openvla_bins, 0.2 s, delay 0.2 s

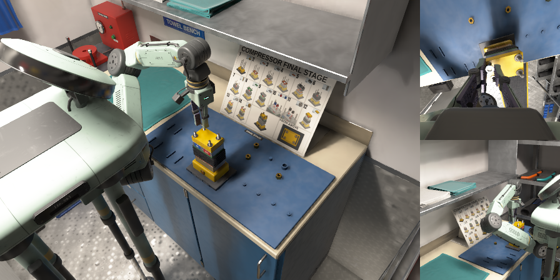R -22 -61 1049, 8 71 70, 51 58 -64, 16. Base. Camera 912, -9 -71 -70

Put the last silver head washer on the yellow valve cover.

128 130 129 128 128 128 19 128 128 128
